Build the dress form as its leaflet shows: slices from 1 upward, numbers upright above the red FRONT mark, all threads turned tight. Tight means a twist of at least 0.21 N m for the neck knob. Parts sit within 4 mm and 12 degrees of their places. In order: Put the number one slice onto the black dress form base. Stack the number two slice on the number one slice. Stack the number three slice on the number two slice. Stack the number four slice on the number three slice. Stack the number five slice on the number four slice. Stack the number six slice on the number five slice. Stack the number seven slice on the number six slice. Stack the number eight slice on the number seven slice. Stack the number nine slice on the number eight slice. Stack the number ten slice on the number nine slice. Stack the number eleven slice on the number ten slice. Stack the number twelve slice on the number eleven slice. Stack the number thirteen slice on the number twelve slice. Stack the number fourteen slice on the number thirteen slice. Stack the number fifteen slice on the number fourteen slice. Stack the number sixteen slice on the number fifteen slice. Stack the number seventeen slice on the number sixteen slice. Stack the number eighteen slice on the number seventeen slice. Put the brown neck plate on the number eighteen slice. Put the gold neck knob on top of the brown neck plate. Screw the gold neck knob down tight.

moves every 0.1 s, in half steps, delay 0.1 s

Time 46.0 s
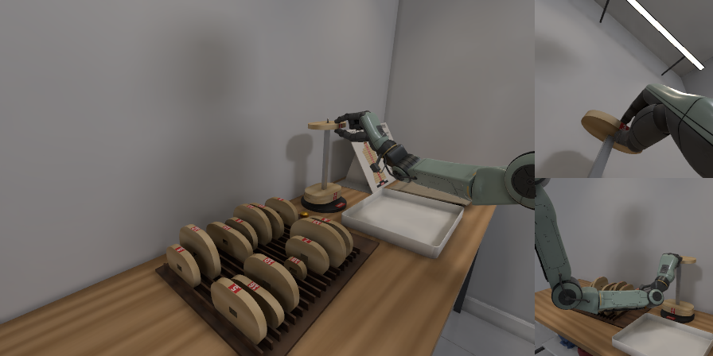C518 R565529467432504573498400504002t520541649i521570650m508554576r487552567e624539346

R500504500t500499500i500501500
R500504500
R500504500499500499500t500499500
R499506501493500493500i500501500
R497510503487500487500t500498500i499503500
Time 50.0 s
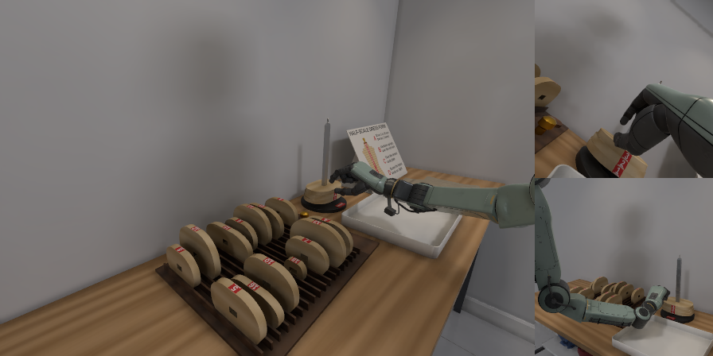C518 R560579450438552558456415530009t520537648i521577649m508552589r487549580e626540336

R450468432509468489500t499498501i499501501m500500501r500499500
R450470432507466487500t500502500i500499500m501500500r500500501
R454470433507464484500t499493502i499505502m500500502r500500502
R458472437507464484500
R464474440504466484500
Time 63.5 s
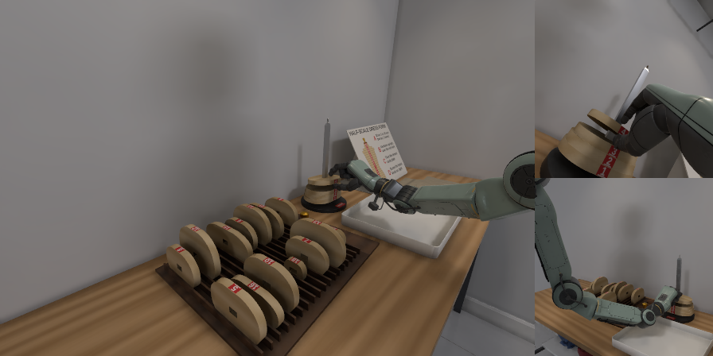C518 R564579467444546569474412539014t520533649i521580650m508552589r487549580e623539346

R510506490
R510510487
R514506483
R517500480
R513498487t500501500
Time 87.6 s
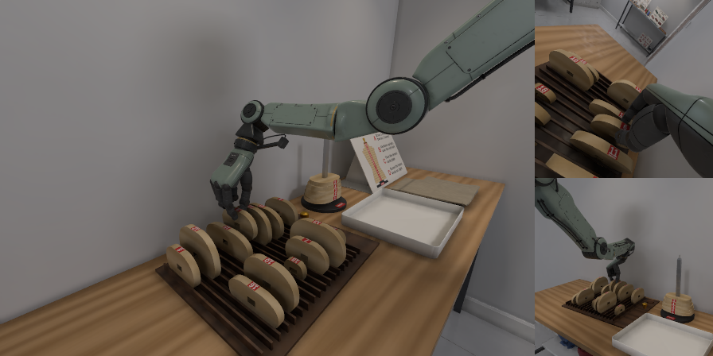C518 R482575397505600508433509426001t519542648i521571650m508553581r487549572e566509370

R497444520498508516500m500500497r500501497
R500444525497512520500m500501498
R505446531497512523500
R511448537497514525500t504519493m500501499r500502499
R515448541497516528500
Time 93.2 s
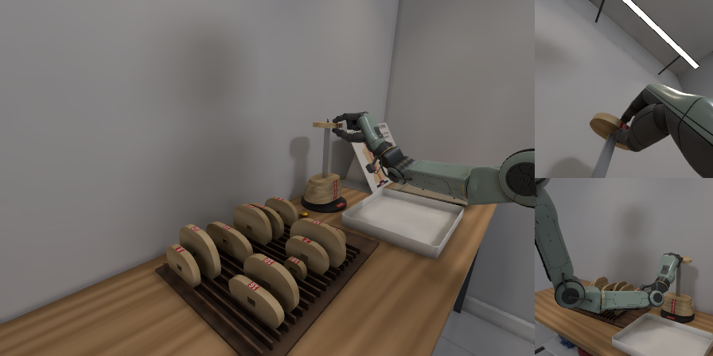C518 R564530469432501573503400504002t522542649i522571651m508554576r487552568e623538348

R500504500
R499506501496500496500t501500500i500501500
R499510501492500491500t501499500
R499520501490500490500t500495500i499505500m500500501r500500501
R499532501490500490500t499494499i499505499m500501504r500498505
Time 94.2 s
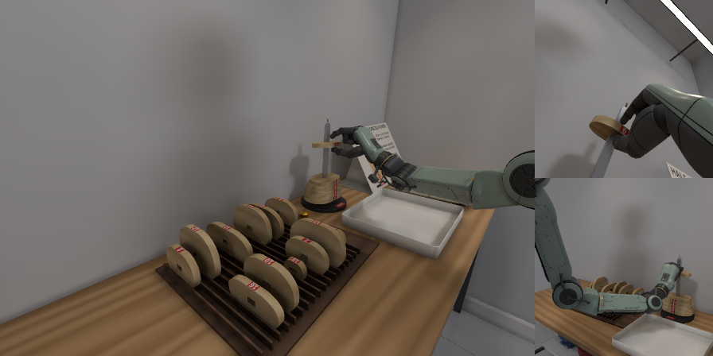C518 R563547469433520572490402517014t520532648i521578650m508553585r487550575e623539347

R497576503489500489500
R499556501t500502500
R500540500t500502500m499500502
R501530499m499500502
R501524499t500501500
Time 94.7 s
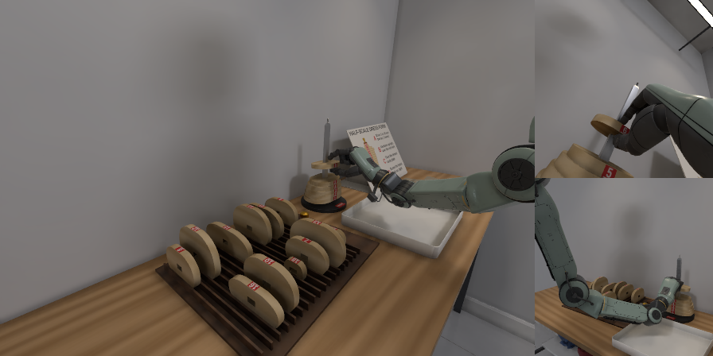C518 R562565470434528570484404523012t519534649i521578650m508552588r487548579e622538352

R504514496m500500501
R509506492
R509500489
R509500489
R510500490
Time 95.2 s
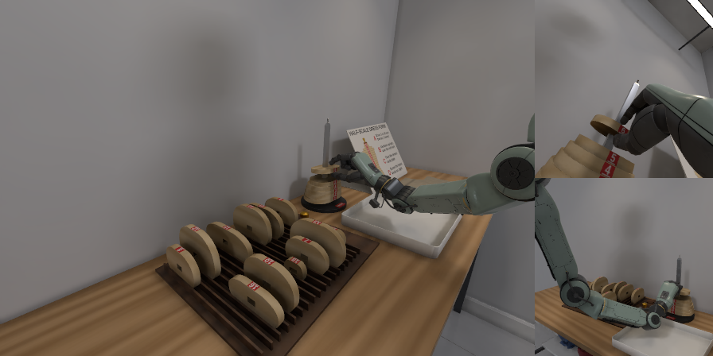C518 R564569468434528570484404524012t520534649i521578650m508552589r487548579e623538351

R511500489
R511500489
R511500489
R514496486
R517496480
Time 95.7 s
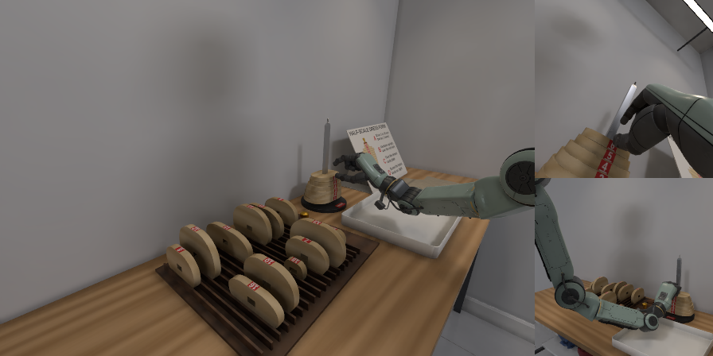C518 R567569465434528570484404524012t520534649i521578650m508552589r487548579e624538348

R511498486
R504500496
R500500500
hold
R499500499
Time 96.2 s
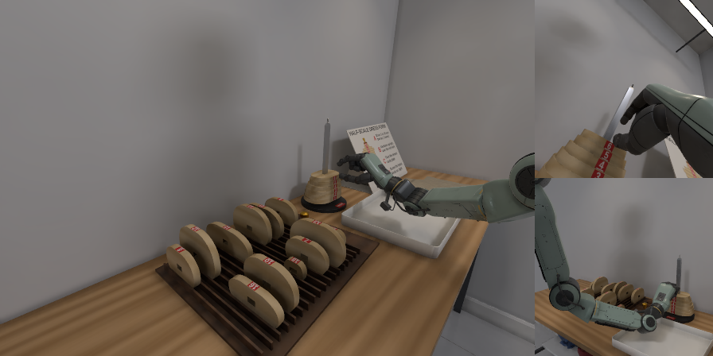C518 R569568462434528570484404524012t520535649i521578650m508552589r487548579e625539345

R490496490500494497500
R479492481501488493500
R469490474504484490500
R462488467504480487500
R455486460504476484500
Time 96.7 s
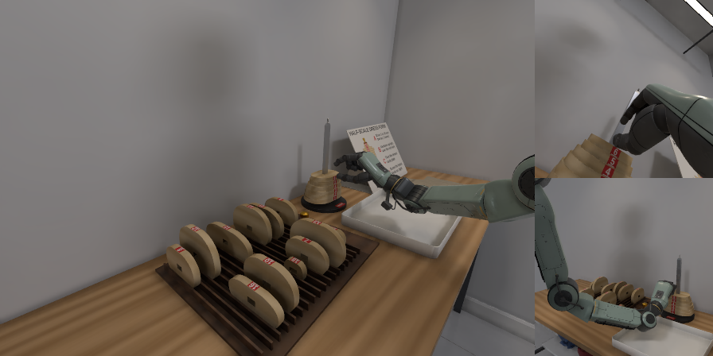C518 R565567459431531565478405521012t520535649i521578650m508552589r487548579e625539343

R451484456506472483500
R447482452506470480500
R445480447506470480500
R445480444506468480500
R447480443504468479500
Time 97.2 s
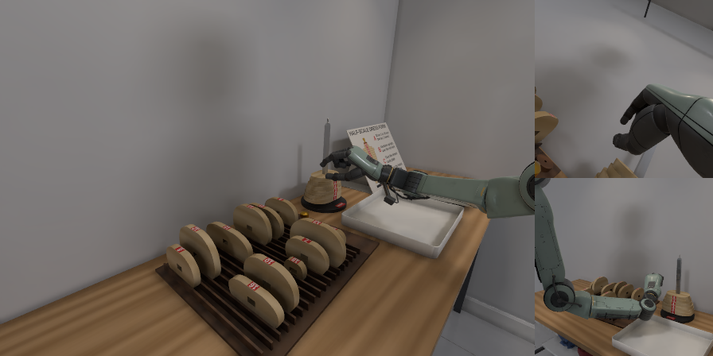C518 R551563445423541548458410508012t520535649i521578650m508552589r487548579e625540339

R447480440504468479500
R448480439506468477500
R451480439506470477500
R455482437504470476500
R458484437503470475500
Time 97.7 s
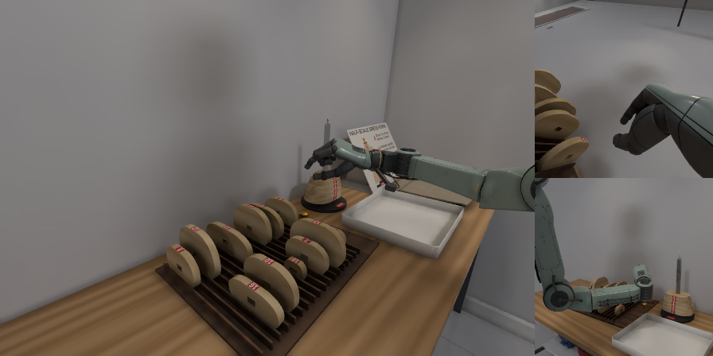C518 R536558428422555529440421488012t520535649i521578650m508552589r487548579e624540338

R462484439503472475500
R466486440503472475500
R469488440503472475500
R472488443504474473500
R475492443504476470500
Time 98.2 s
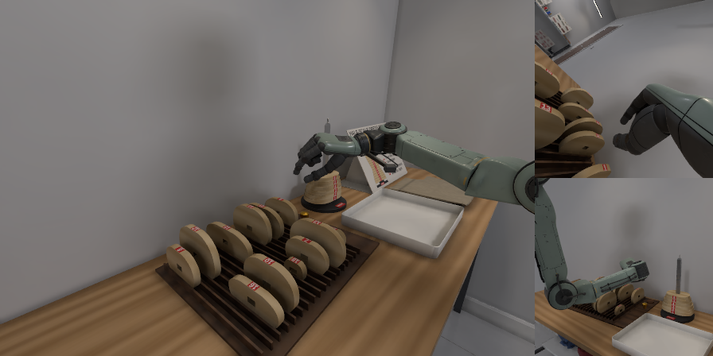C518 R526555409435575511427441466012t520535649i521578650m508552589r487548579e621539341

R479494445504476470500
R483496446504478470500
R488500448504478470500
R489502452504480470500
R490504453504482470500
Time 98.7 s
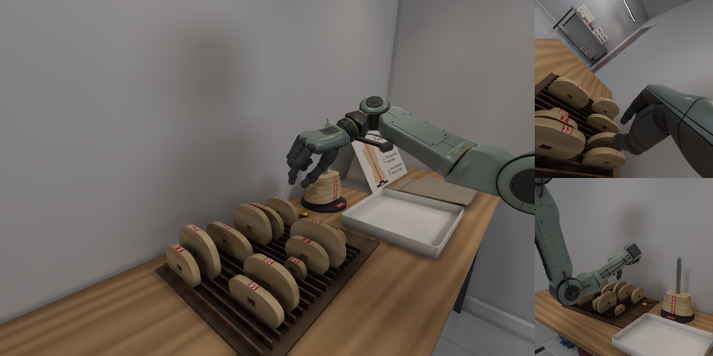C518 R522555394457590504422465448012t520535649i521578650m508552589r487548579e615538345

R493506453504482470500
R496510456504484470500
R499512462506486472500
R499512465506486472500
R500516466504486473500
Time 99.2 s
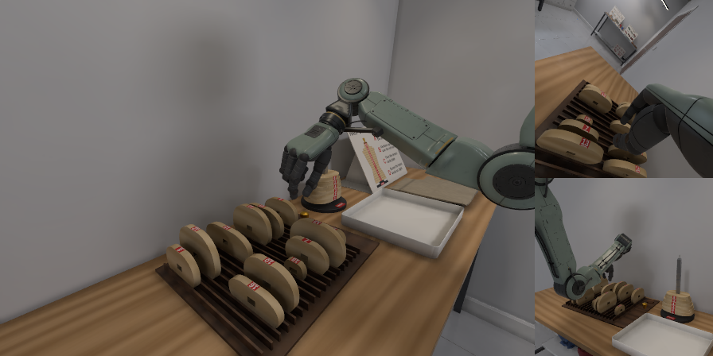C518 R522558383481598505424488436012t520535649i521578650m508552589r487548579e609537347

R500518469504488476500
R502520473504490479500
R503522477504492482500
R502524482504494484500
R502528484502496487500
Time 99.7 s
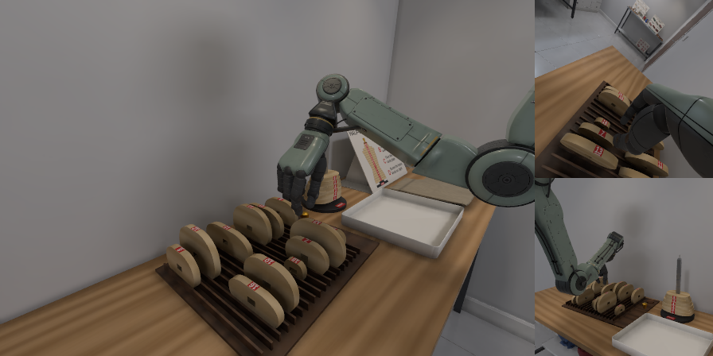C518 R524563375502600509431508428012t520535649i521578650m508552589r487548579e603536347

R501528490501496490500
R501528496
R501526499
R501518499
R500508500
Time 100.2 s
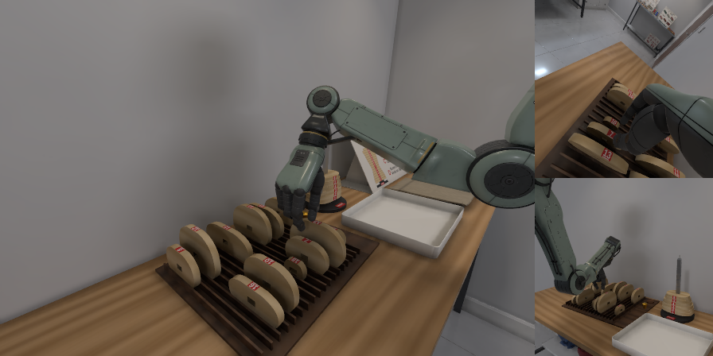C518 R524572373510599510434514426012t520535649i521578650m508552589r487548579e602536346

R500504500
hold
hold
hold
R500512500
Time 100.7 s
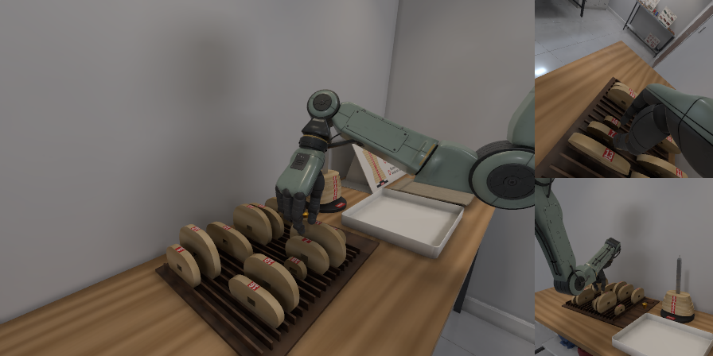C518 R524572373509599510434514426012t520535649i521578650m508552589r487548579e603536346

R500524500
R500532500
R500538500
R501542499
R501540499
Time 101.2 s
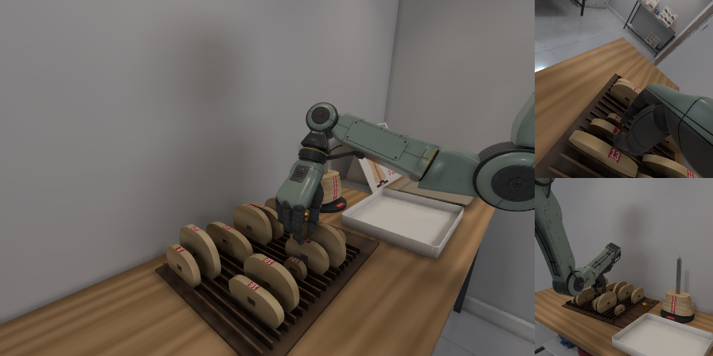C518 R524582373510599510434514426012t520535649i521578650m508552589r487548579e604537345

R500530500
R500516500
R500506500
hold
hold
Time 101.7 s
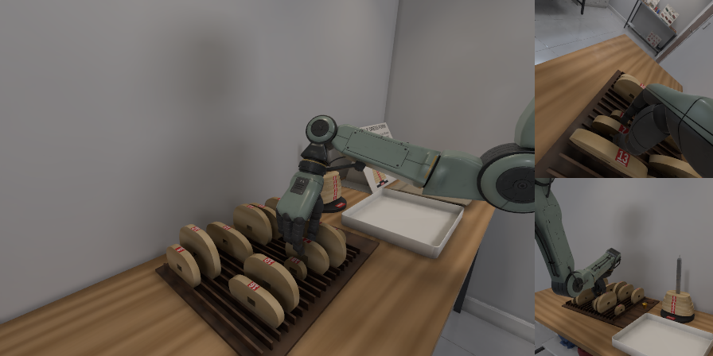C518 R524586372509599510434514426012t520535649i521578650m508552589r487548579e605537344

hold
Rt500505499i500497500
Rt500506499i500495500
Rt500506500
Ri501495500
Rt500503500i501495500
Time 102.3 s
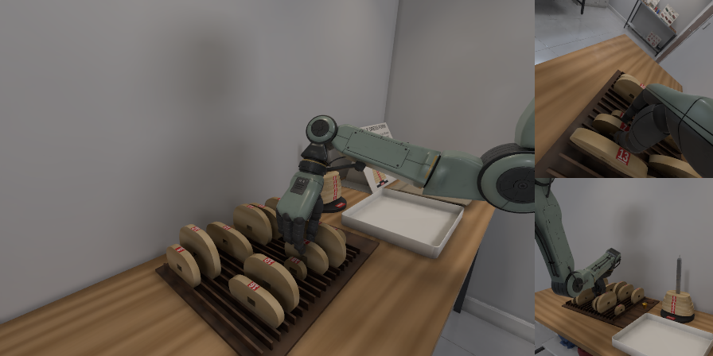C518 R524586372509599510434514426004t520540649i521574650m508552589r487548579e605537344

Rt500503499i500496499
Rt501511496i501490496m500500497r500501498
Rt502519493i503483493m500500496r500500496
R500496500t502520493i503482493
R500488500i503482493m500500496r500500497
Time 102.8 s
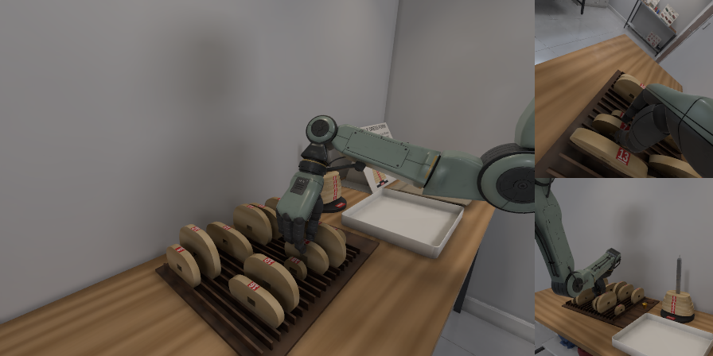C518 R524586372509599510434514426001t520542648i521572650m508552586r487549577e605537344

R501474501m500500496r500500497
R501460501m500500496r500500497
R497452503499500504500m500500496r500501497
R493454507497500508500i503482494m500500496r500501497
R489458514496502513500
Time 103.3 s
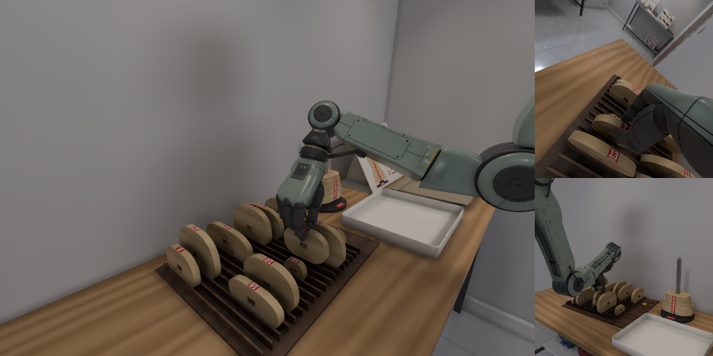C518 R524577373507599510433512426001t519542648i521571649m508553580r487549572e604537345

R486460520494504520500m500500497r500501497
R484460524493506524500
R484462527493506527500m500501498r500501498
R483464534494508528500
R483464539494510531500
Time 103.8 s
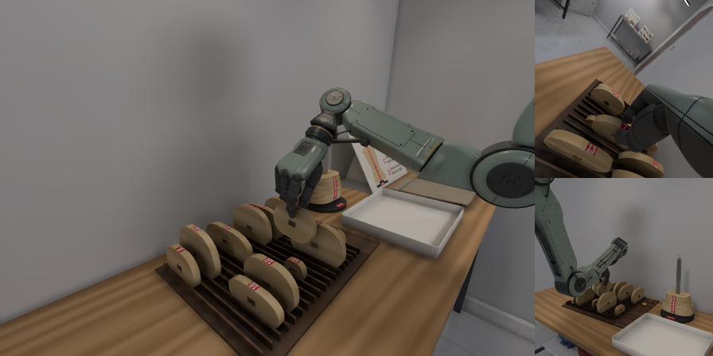C518 R519566379486599504429493429001t519542648i521572650m508553576r487551568e606536347

R483462542493510532500
R486462545494512534500
R488462548494514534500
R491462548496516535500
R494460551496516535500
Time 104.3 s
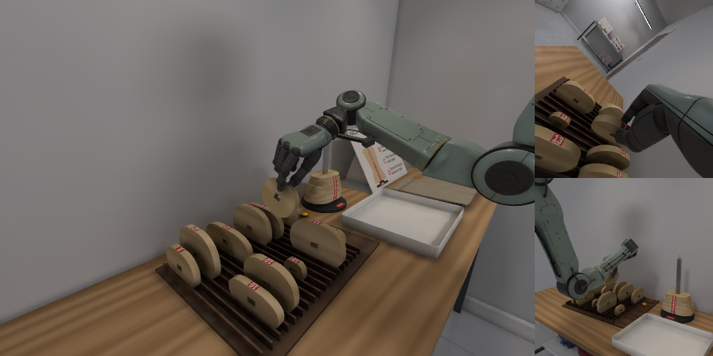C518 R513555391456590502428466439001t519542648i521572650m508554576r487551568e609537350

R497458554497518534500
R502458557496520532500
R507458558496520532500
R511458559497520531500
R518458561498522530500
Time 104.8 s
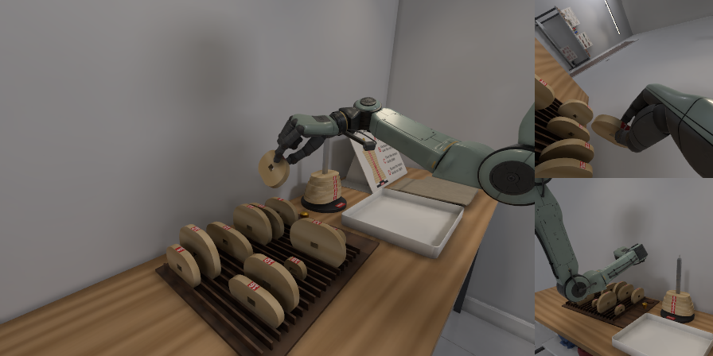C518 R512542407431572508433442454001t519542648i521572650m508554576r487551568e614537350

R524458561497524531500
R529458564497526531500
R536458565497526528500
R541460564496526527500t504518494r500501499
R545462565496526527500
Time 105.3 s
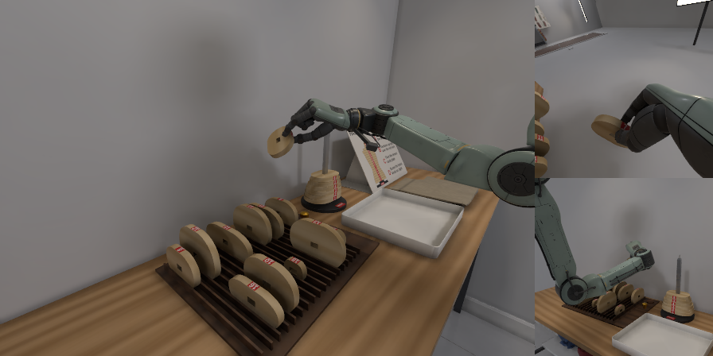C518 R521528427417549525445421472001t519542648i521572650m508554576r487551568e619538349

R550466565496528527500
R556468565494528525500
R559472563494528525500
R562476560494528525500
R565480560493530524500
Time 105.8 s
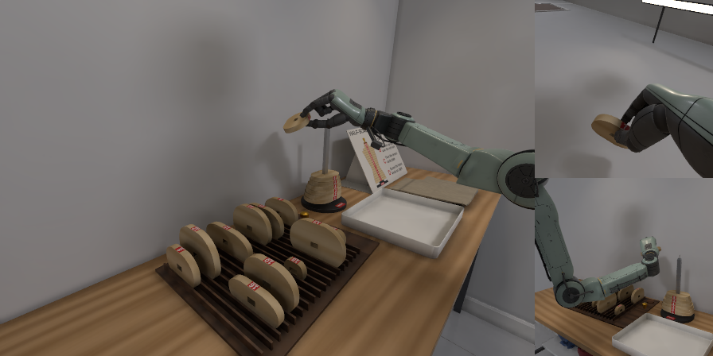C518 R537519446416531545461409490001t520542648i521571650m508554576r487552567e622539346

R563482558494528523500
R562486554493526521500
R560492550494526520500
R556498546494524520500
R549502539494522517500
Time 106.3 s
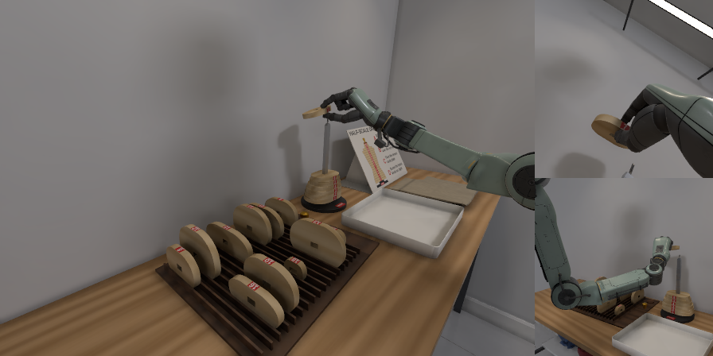C518 R555515462424518563479402504001t520542648i521571650m508554576r487552567e624539345

R542506531494518514500
R531510523494514511500
R521512516497512508500
R511510509499508504500
R504506504497504503500
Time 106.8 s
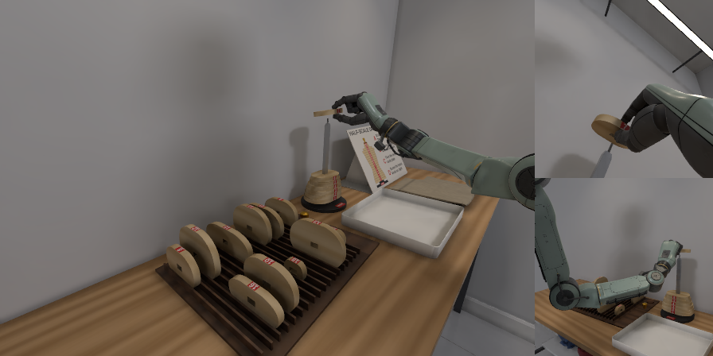C518 R563517468431514571489401509001t520542648i521571650m508554576r487552567e624539344

R501502501499502501500
hold
hold
R497506500506500506500
R497512500510500513500
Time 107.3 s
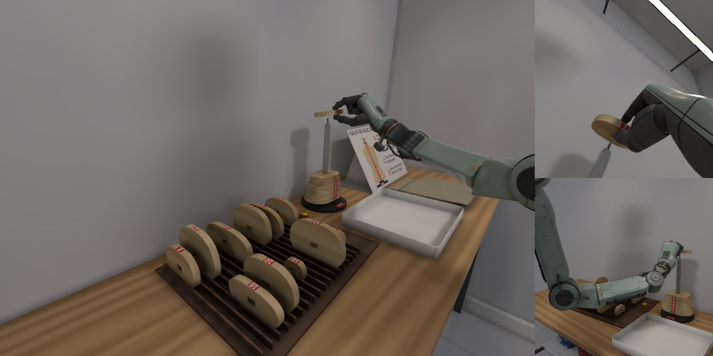C518 R563518468431514571491401510001t520542648i521571650m508554576r487552567e624539344

R499514501511500514500
R499514501510500513500
R499518501
R500524500
R501528499
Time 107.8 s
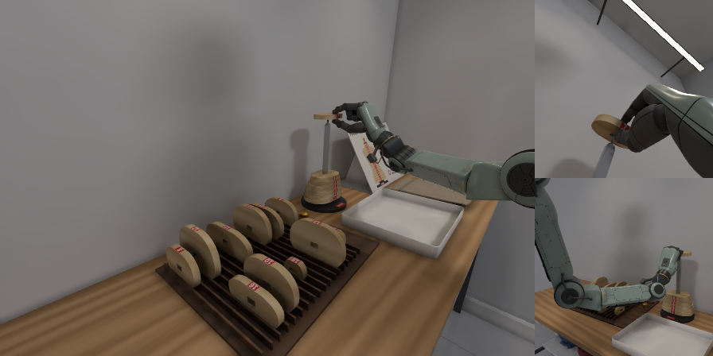C518 R563522469431501572501400502001t520542648i521571650m508554576r487552567e623539347

R501530501
R500528500
R500524500
R500514500
hold
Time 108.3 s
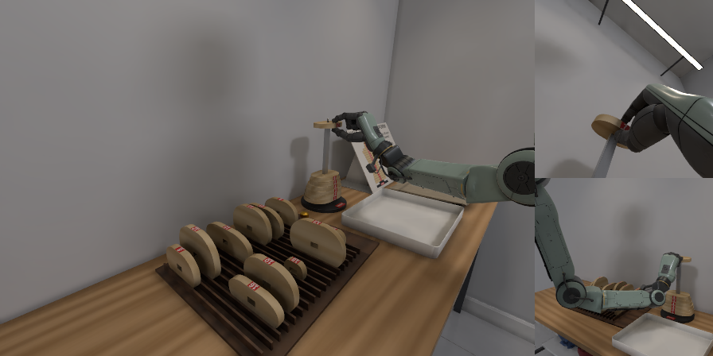C518 R563530469431501572500400502001t520542648i521571650m508554576r487552567e623538349

hold
hold
hold
R500502500t501509497i501491497
R500504500t499500500i500499500
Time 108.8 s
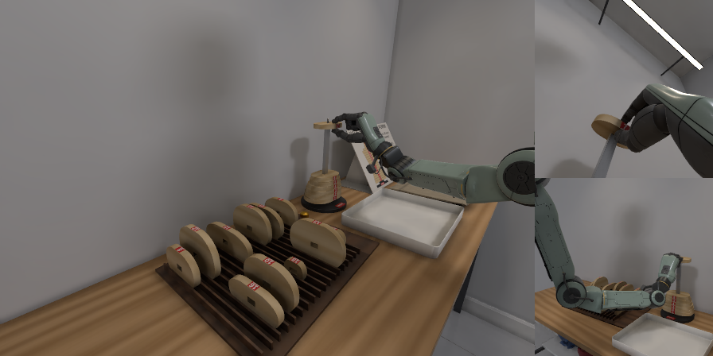C518 R563530469431502572500400503001t520542648i521571650m508554576r487552567e623538349

R500504500t500499500i500501500
R499504499
R497506500496500496500t501500500i500501500
R499510501490500493500t501499500i500501500
R500520503489500491500t500496500i499504500
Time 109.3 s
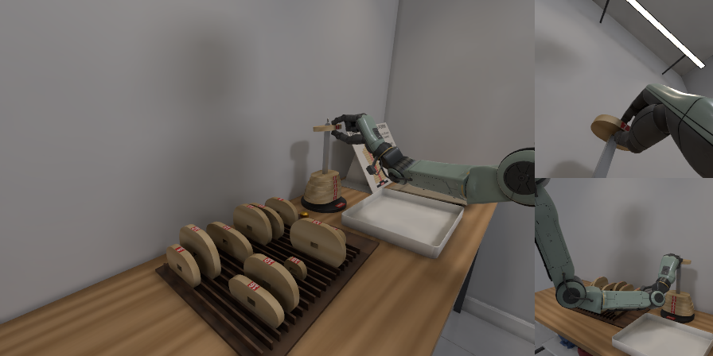C518 R563531469431505572498400505005t520540648i521574650m508554576r487552567e623538349

R499534501490500490500t500496500
R499548501490500490500t500496500i500502500
R497560503489500489500
R497572503489500489500t500500499
R497580503490500490500
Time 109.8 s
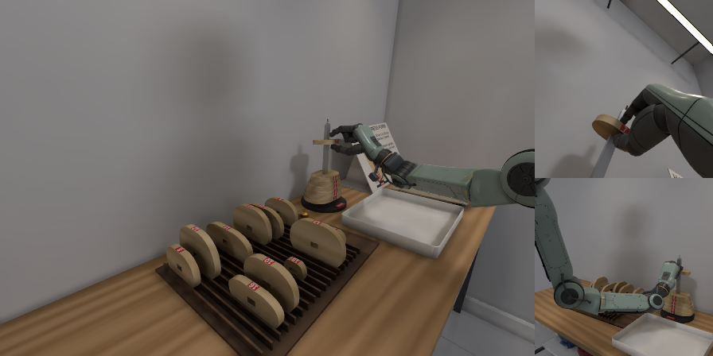C518 R562547470432520570488402516012t520535648i521577650m508554576r487552567e623538348

R499578501490500490500t500502500
R499566501490500490500
R499548501493500493500
R500534500
R500526500
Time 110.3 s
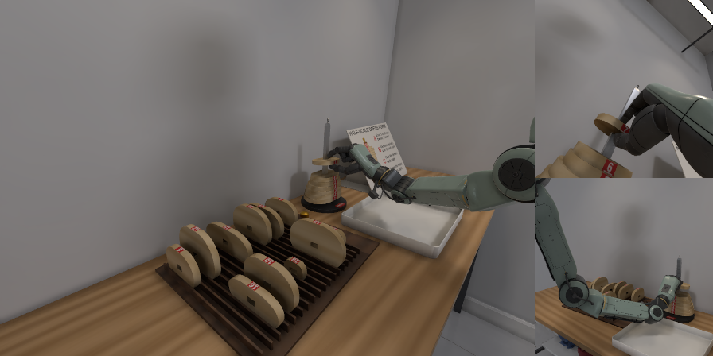C518 R562563470433528569482404522010t520536648i521577650m508554576r487552567e623538351

R500524500
R504516496
R509508492
R509502489
R510500487
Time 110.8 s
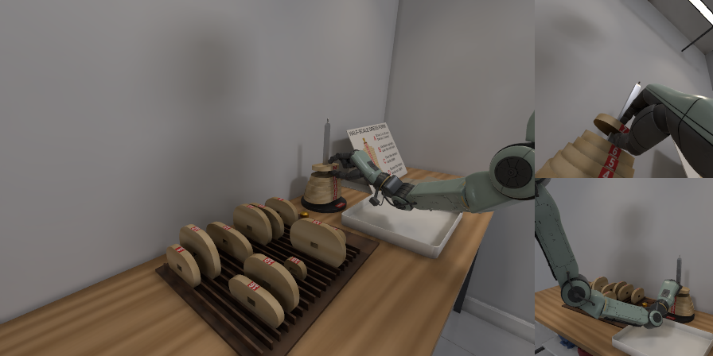C518 R563567468433529569482404522010t520536648i521577650m508554576r487552567e623538352

R511502489
R510504490
R510506490
R510508487
R514504483
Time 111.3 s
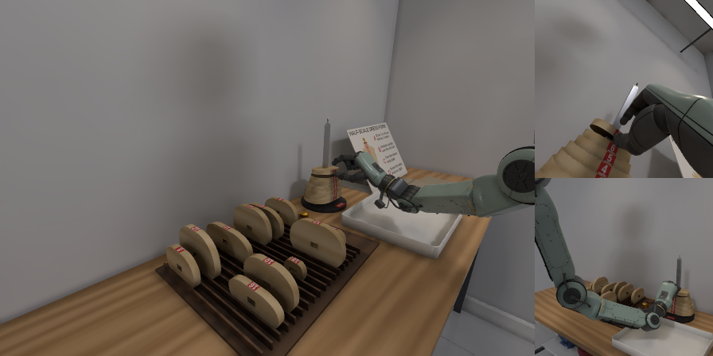C518 R566568466433529569482404522010t520536648i521577650m508554576r487552567e624538350

R519498482t500499500m500501504r500498505
R513498487i500501500m500500506r500497508
Rm500499509r500497508
Rm500499505r500499507
Ri499500500m500501504
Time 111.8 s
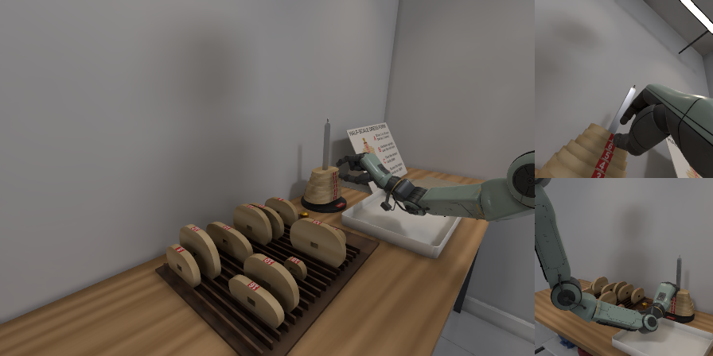C518 R569568463433529569482404522011t520535648i521578650m508553584r487548575e625539346

R499500499m500500503r500500503
R492498491500496497500t500499500m500500503
R483496483501492493500r500500501
R473496473503490492500m500500502
R465496467503486489500
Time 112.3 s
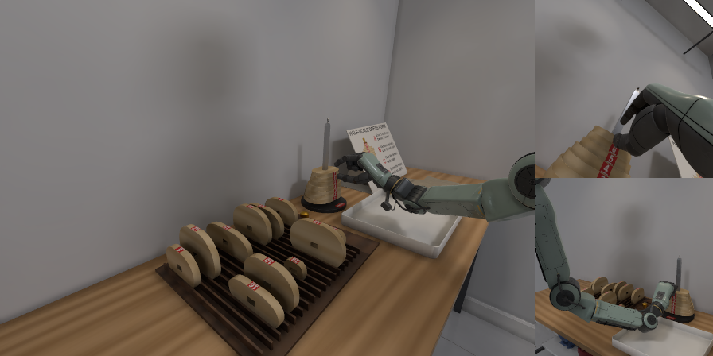C518 R566568460432530567478405520012t520535648i520578650m508553588r487548579e625539345

R454494464503482486500
R449492463504480484500
R442494459504478482500
R435494454506476480500
R430492451506474477500
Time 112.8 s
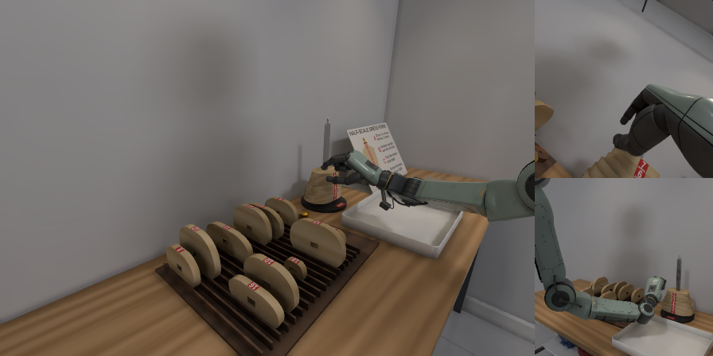C518 R552567449426539555460409512012t520534648i520578650m508553589r487548580e625540340

R427492451506472477500
R423494450506470477500
R421494449504470476500
R420492447506472475500
R418492446506472475500
